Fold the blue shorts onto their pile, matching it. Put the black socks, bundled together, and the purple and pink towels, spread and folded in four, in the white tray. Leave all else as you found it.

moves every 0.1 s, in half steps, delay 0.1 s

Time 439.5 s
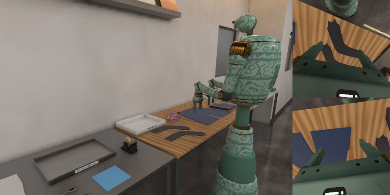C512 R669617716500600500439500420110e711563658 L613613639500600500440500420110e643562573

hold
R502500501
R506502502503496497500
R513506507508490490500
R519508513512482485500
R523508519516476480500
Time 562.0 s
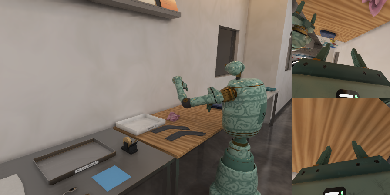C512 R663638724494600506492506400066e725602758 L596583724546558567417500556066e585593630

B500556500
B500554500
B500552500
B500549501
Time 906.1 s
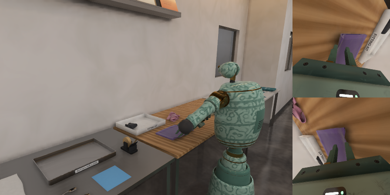C512 R606658655456578544555562444024e673623688 L567658617457579544444438556024e565603526

hold
hold
R501494498496508499500 L492494510496508499500
R499488497492516497503 L481488525492516497503
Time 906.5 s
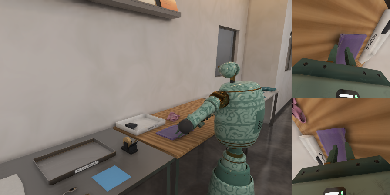C512 R606658655458579544554561442024e673624687 L566658618458579544445439558024e564602527

R498482495489524496500 L470482538489524496500
R496478492487530493500e490524450 L463478546487530495500
R496478492486532493500e484518450 L463478551486532493500
R495478490485532495503e457470495 L468478550486534493503
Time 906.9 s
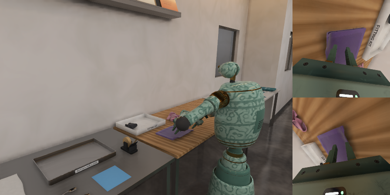C512 R605653653471585544543552426027e670628678 L559654627471585543457448574027e559600533

R493480489485534495500e432422536 L470478549485534495500
R494480492486534493500e431404539 L472478549485534495500
R495482490486534493500e444412527 L476482544486534493500
R494482487486532493503e454422516 L481482542487532493503
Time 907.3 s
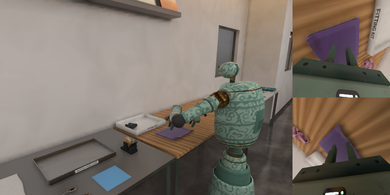C512 R604649651486591540524542412030e657610684 L552649638486591539476459588030e555599545

R494486487484532492500e463430510 L484484539487532493500
R492488487483532494500e471442505 L487488536485534495500
R488488487484534497500 L491490533485534499500
R486490486485534501504 L491490531487534502504
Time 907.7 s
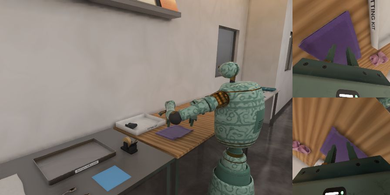C512 R601646648499595531501531405033e650598685 L549646646498595530498470595033e552598558

R483490488486534504500 L493490532488534504500
R481490489488534504500 L496490535487534506500
R476492489487534506500 L498492535487534506500
R474492491487534506504 L500492536488534504504
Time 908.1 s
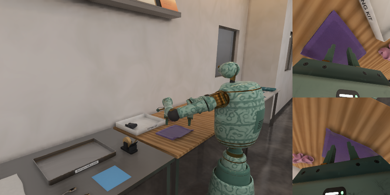C512 R597645645503598521475521405037e648596683 L548645654502598521525480595037e552597571

R471494492487532506500e495504485 L503492535488532504500
R469494491487532506500e495506485 L506492536489534507500
R467494492487534506500e493502485 L511494536489534507500
R465494492487534506505e491500482 L511496534487534506504
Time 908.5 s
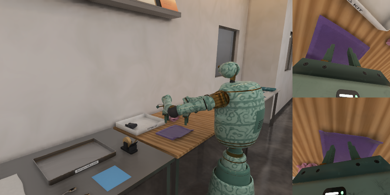C512 R589643644503599510450510414041e646596680 L549643662503599510550490586041e554595585

R463496491488534504500e492500480 L514494533487534506500
R464496494490532505500 L517494531490532505500
R470498494492526506500 L515498524492524504500
R478498496494518504500 L512498515494518504500
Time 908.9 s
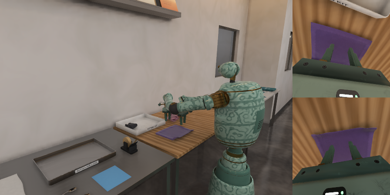C512 R582643642501600502431502428046e644595676 L552643669501600502569498573045e558593596

R491498497497508503500 L508498507
L504498501500502500500
hold
hold
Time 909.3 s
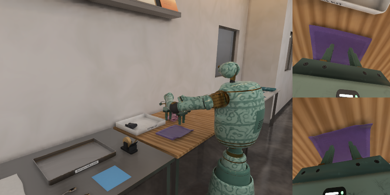C512 R580643642500600500428500430046e644595675 L553643670500600500572500570045e559592598

R502514501 L500514500
R501532503500498500500 L502532501500498500503
R501548504500496500500 L502550501
R502560507500496500503 L501560503500496500500
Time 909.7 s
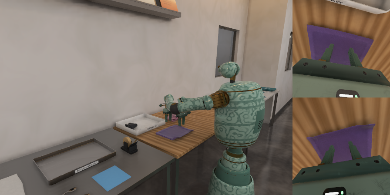C512 R580649643500600500429500429046e645599674 L553650670500600500571500570048e560596598

R502566507500496500500 L501566503500496500500
R502564507 L502564501
R503550503499498502500 L502550501499498502500
R501532503499498502500 L502532501
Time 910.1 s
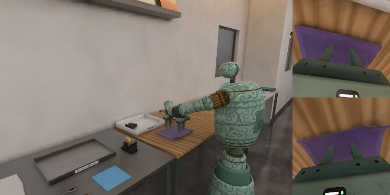C512 R581663644500600500431500428049e647605672 L553663670500600499569500572048e564602599

R501516503 L500516500502498501500
L500504500
R501500498
hold
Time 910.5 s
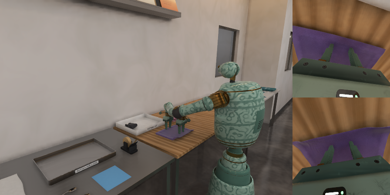C512 R581665644500600500431500427049e648606672 L553665670500600500569500573048e565603599

hold
R500502500 L501502498
R500504500 L501506498
R501506498 L500508500
R503508499 L502508501
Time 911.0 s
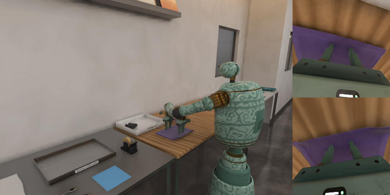C512 R581666644500600500431500427049e648607671 L553666670500600500569500573048e565604599

R502508501 L502508501
R500506500 L502508501
R500506500 L503508499
R500508500 L501508498
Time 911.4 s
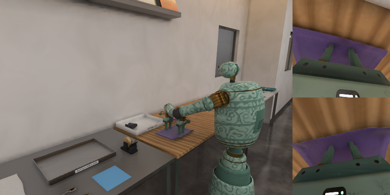C512 R581668644500600500431500427049e648607671 L553668670500600500569500573048e565605600

R500508500500500500497
R502508501500500500495 L501506498498500499496
hold
R502506501 L501508498
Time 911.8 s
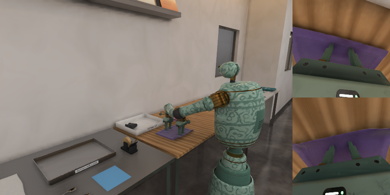C512 R581669644500600500431500427044e648608670 L553668670500600500569500573044e566605600

hold
R500508500500500500496 L501508498500500500496
hold
R502506501501500498495 L501508498500500500495
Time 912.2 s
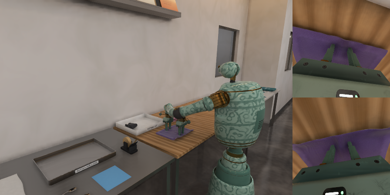C512 R581669644499600500431499427040e648608670 L553668670500600500569500573041e566605600

hold
R502508501500500500496 L501508498498500499495
hold
R502506501500500500495 L500508500500500500496
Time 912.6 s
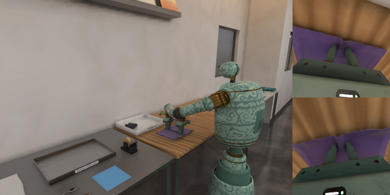C512 R581669644499600500431500427032e648608670 L553668670500600500568500573032e566605600

hold
R500508500499500497496 L499508497498500499495
hold
R502506501500500500495 L499508497500500500495
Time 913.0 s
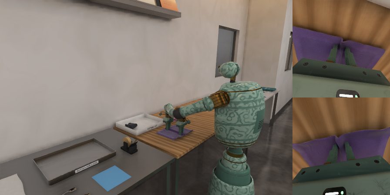C512 R581669644500600500431500427024e648608670 L553668670500600500568500573024e566605600

hold
R502508501500500500494 L499508497500500500494
hold
R500508500501500498492 L500508500498500499492
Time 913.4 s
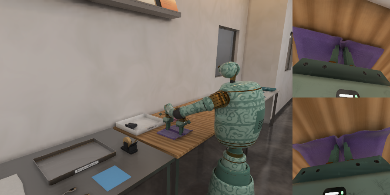C512 R581669644499600500432499427016e648608670 L553668670500600501568500573016e565605600

R500508500501500498492 L500508500498500499492
R502508501498500499494 L500508500500500500495
R502508501498500499494 L501508498500500500495
R500508500500500500495
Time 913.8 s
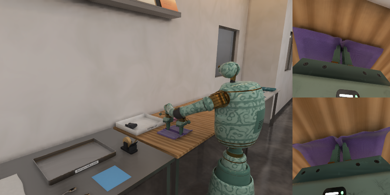C512 R581669644499600500432499427009e648608670 L553668670500600500569500573008e566605600

R500506500501500498495
R502508501501500498495
hold
hold
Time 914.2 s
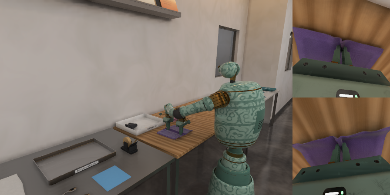C512 R581669644500600500432500427009e648608670 L553668670500600500569500573008e566605600

hold
hold
R502496501 L498498499
R502482501 L498484499
R503466499 L500468500
